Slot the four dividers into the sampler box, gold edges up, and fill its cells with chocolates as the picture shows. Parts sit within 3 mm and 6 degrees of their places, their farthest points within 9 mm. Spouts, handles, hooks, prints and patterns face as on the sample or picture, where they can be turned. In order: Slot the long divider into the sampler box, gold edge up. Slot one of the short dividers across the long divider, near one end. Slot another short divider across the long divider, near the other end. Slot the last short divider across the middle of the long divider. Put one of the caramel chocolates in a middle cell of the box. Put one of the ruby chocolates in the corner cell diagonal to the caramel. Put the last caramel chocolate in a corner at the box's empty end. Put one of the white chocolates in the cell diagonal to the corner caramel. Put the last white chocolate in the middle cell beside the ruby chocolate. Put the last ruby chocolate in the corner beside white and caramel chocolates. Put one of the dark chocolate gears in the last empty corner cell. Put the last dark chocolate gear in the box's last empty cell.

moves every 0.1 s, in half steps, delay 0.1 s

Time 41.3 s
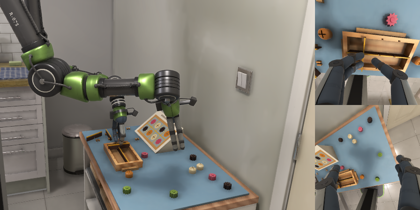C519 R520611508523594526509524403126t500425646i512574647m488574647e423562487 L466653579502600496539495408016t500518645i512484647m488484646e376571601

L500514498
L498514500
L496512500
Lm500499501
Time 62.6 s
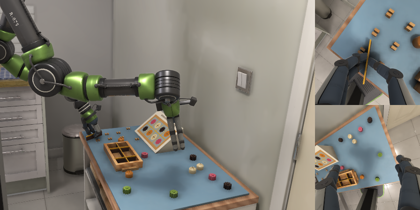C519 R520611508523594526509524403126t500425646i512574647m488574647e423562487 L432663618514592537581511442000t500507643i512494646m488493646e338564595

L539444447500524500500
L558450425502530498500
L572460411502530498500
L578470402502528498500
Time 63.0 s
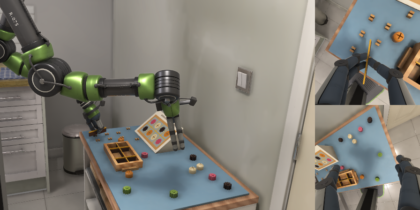C519 R520611508523594526509524403126t500425646i512574647m488574647e423562487 L438655610519592535573511432000t500507643i512494646m488493646e337564599

L582478398502528498500
L580486394502526498500
L580492394502526498500
L576496398502526498500
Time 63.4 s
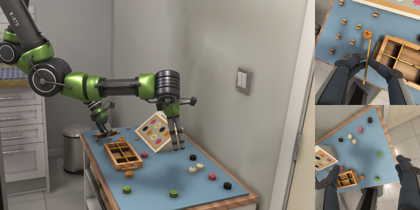C519 R520611508523594525509524403126t500425646i512574647m488574647e423562487 L452652594525591534562512422000t500507643i512494646m488493646e347567607

L572498405502526498500
L562502419502526498500
L551506433502524498500
L539508451502520498500
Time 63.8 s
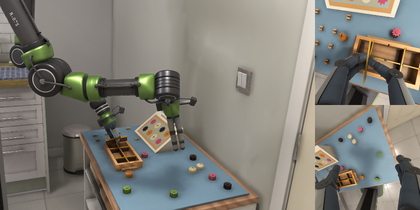C519 R520611508523594526509524403126t500425646i512574647m488574647e423562487 L464652579530590531550513415000t500507643i512494646m488493646e361570606

L527506465502516498500
hold
L504500490500506500500
hold
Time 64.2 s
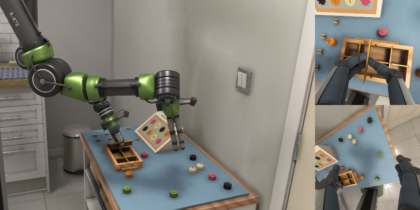C519 R520611508523594526509524403126t500425646i512574647m488574647e423562487 L468653574533589530543514411000t500507643i512494646m488493646e367571604

hold
hold
L502504492498498500500t500478487i500521488m500521488
L506508484
L506512482
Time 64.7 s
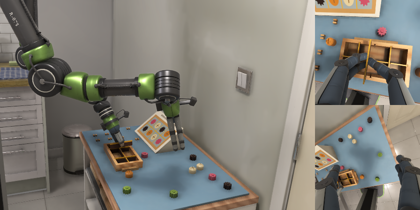C519 R520611508523594526509524403126t500425646i512574647m488574647e423562487 L468653573533590530543514411000t500507643i512494646m488493646e367571604

L504514486500498500500
L500512494500498500500
hold
hold
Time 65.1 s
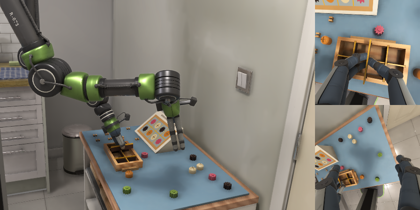C519 R520611508523594526509524403126t500425646i512574647m488574647e423562487 L469656571533590530544513411000t500507643i512494646m488494646e370571603

hold
hold
L500502500
L500506500
L498512500
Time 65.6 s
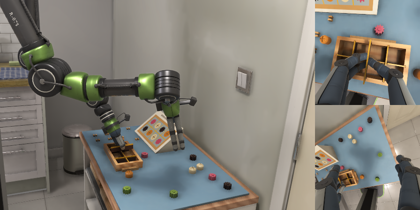C519 R520611508523594526509524403126t500425646i512574647m488574647e423562487 L469656571533590530544513411000t500507643i512494646m488494646e370571603

L498514500
L496510498
hold
L496504500500500502500
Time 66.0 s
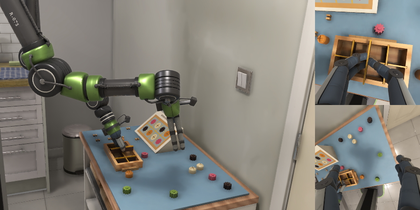C519 R520611508523594526509524403126t500425646i512574647m488574647e423562487 L470658570533590530544513411000t500507643i512494646m488494646e371571602

L496504500498500504500
L498504500498500506500
L500504500498500506500
hold
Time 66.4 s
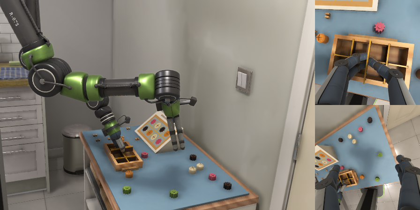C519 R520611508523594526509524403126t500425646i512574647m488574647e423562487 L469659570531590529544513411000t500507643i512494646m488494646e372571602

L500502502498500504500
hold
hold
hold
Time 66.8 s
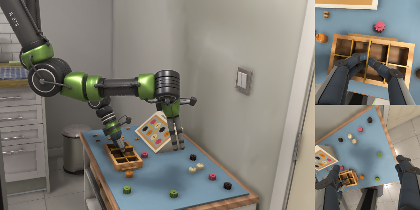C519 R520611508523594526509524403126t500425646i512574647m488574647e423562487 L470659570529591528543514411000t500507643i512494646m488493646e373571602

hold
Lt500489495i500512495m500511495
L498498500t500501500i500501500m500501500
L498486500498500500500t500502500i500499500m500499500
L498472500496500504500t500503500i500498500m500498500
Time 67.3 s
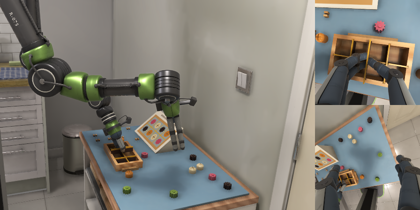C519 R520611508523594526509524403126t500425646i512574647m488574647e423562487 L469659570529592528543513411000t500508644i512493646m488493646e373571602

L500464500488502510500t500503499i500497499m500497499
L502462500480504516500t500505501i500493500m500494500
L502470498474504521500m500494500
L506476496467504525500t500504502
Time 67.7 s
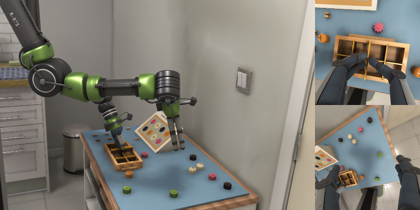C519 R520611508523594526509524403126t500425646i512574647m488574647e423562487 L469654570525594523542511410006t500512644i512489646m488489646e372571602

L506486494467506525500
L508492492470506523500i500499500
L506498492474504521500t500501500
L506500492478504518500t500501500
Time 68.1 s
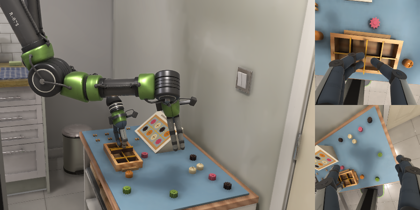C519 R520611508523594526509524403126t500425646i512574647m488574647e423562487 L470652569513599506539500408014t500516645i512485646m488485646e376571601

L504502494484502514500
L502506496488502510500
L500512498
L500516500
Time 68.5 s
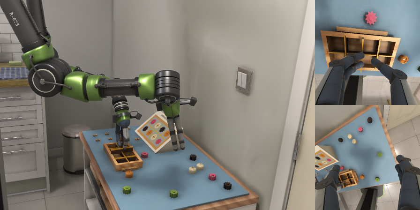C519 R520611508523594526509524403126t500425646i512574647m488574647e423562487 L471653567503600494538493408015t500517645i512484646m488485646e382571600

L498518500
L498518500
Li500499501m500499501
hold
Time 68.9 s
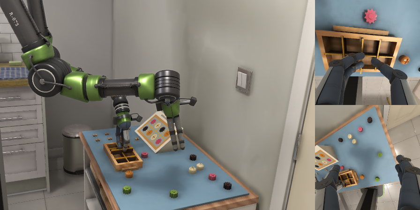C519 R520611508523594526509524403126t500425646i512574647m488574647e423562487 L471655567503600493538493408015t500517645i512485646m488485646e383570600

Li500498501
hold
Lm500499501
hold
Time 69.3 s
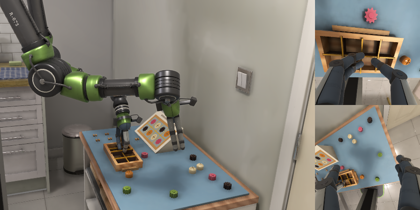C519 R520611508523594526509524403126t500425646i512574647m488574647e423562487 L471656567503600494538493408015t500517645i512485646m488485646e383570600

L498506502
L498512502m500499500
L498520500
L498522500m500498500
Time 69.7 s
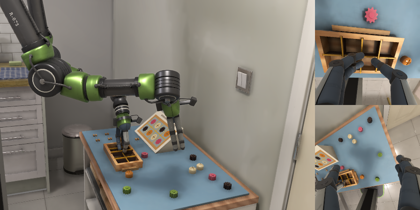C519 R520611508523594526509524403126t500425646i512574647m488574647e423562487 L471656567503600494537493408015t500517645i512484647m488485647e383570600

L498520500
hold
Li500498501
hold
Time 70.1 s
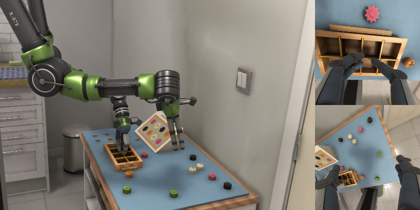C519 R520611508523594526509524403126t500425646i512574647m488574647e423562487 L471659567503600494538493408015t500517645i512485646m488485646e384570600

Lm500497502
Li500497502
L498506500t500505500i500492502m500492502
L498494502500504496500t500510500i500485502m500484502
L496480510502506492500i500483502m500482502
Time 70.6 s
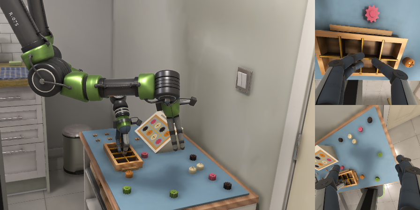C519 R520611508523594526509524403126t500425646i512574647m488574647e423562487 L471659567503600494538493408019t500519645i512484646m488484646e385570600

L491470532506514484500i500484501m500484501
L489462556510520476500i500498499m500498499
L484466586515526470500i500504499m500504499
L480474610519528466500m500506499
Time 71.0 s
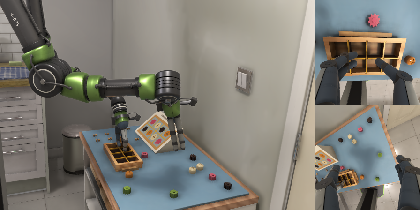C519 R520611508523594526509524403126t500425646i512574647m488574647e423562487 L471655573511599497530494405040t500527645i512470647m488469647e379571601

L479486628521528466500
L477498636523528466500m500502500
L479508632523528468500i500501500
L480516620525526470500
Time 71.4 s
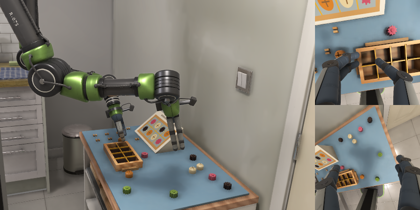C519 R520611508523594526509524403126t500425646i512574647m488574647e423562487 L468652593529595505514500401036t500527645i512473647m488474646e368571601

L484520598523524474500
L487524574520520478500
L491522550516516482500
L493520532514512488500
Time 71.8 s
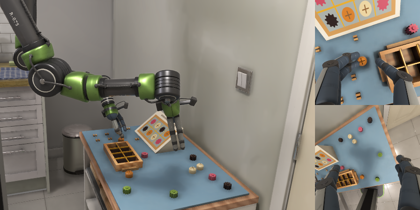C519 R520611508523594526509524403126t500425646i512574647m488574647e423562487 L466656608544589510501511401036t500527645i512474647m488474647e364570599

L496512518508506492500
hold
L496502504502500498500
hold
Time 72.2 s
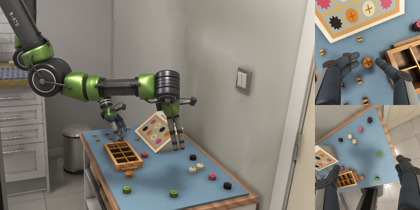C519 R520611508523594526509524403126t500425646i512574647m488574647e423562487 L465658611548587513498515401036t500527645i512474647m488474647e364570598

L498500500
hold
L498508500500502500500
L498522500500504500500
L498532500500506500500
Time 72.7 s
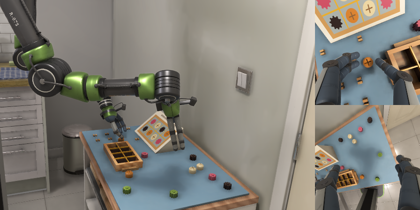C519 R520611508523594526509524403126t500425646i512574647m488574647e423562487 L465658611548587513498516401036t500527645i512474647m488474647e364570598

L498536500
L498528500t500495500i500505500m500505500
L498520500
Lt500495500i500505500m500505500
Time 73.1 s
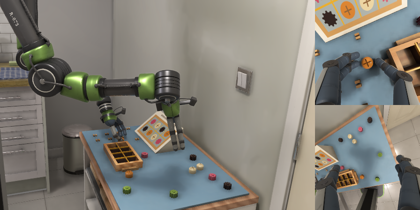C519 R520611508523594526509524403126t500425646i512574647m488574647e423562487 L465663611548587512496516401034t500526645i512475647m488475647e367571599

Lt500499500i500501500m500501500
Lt500495499i500504499m500504499
Lt500490496i500508497m500508497
Lt500486494i500511496m500512496
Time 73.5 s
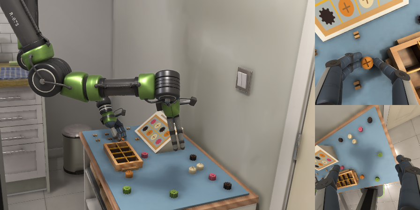C519 R520611508523594526509524403126t500425646i512574647m488574647e423562487 L465665611548587512496516401025t500521645i512479646m488478647e367571599

Lt500488495
L498496500t500490497i500505499m500514496
L498478496500500502500
L496458488m500515496
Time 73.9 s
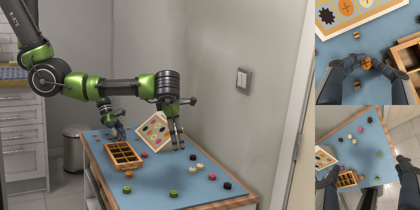C519 R520611508523594526509524403126t500425646i512574647m488574647e423562487 L465665611548587512496516401015t500516643i512489643m488479646e367571599

L497446460496500504500t500493498m500513496
L493444430490500506500t500495499i500499501m500511497
L492452398488502506500t500497500i500497502m500509498
L490464380488502504500t500499500i500496501m500507498
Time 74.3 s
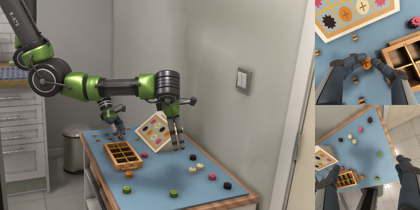C519 R520611508523594526509524403126t500425646i512574647m488574647e423562487 L465658607546588510495514401014t500516644i512490643m488479646e363570599

L489478374t500499500i500496501m500506498
L490490378498500498500t500501500i500496501m500504499
L490500392504498496500i500496501
L492506408510498494500m500503499
